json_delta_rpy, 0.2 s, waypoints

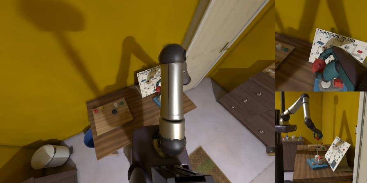R 504 -67 1072, -16 39 -91, 94 35 -2, 41, tips 15 18 124, 24 74 125, 6 74 125, -10 43 56, -22 42 51. Base. Camera 14 150 1751, 56 -3 -83, -5 -100 0

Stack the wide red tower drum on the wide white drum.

{"arm": {"position": {"x": 17.7, "y": -63.4, "z": 0.0}, "rotation": {"roll": -0.3, "pitch": -0.4, "yaw": -2.7}, "grip": 0.28, "thumb": {"thumb_x": 1.1, "thumb_y": 19.3, "thumb_z": -3.4}, "index": {"index_x": -1.1, "index_y": -8.4, "index_z": -1.4}, "middle": {"middle_x": -0.2, "middle_y": -9.2, "middle_z": -2.3}, "ring": {"ring_x": 0.2, "ring_y": -0.5, "ring_z": 0.1}, "little": {"little_x": 0.8, "little_y": -0.9, "little_z": 1.7}}, "base": {"forward": -0.6, "left": -0.3, "turn_left": 0.0}}
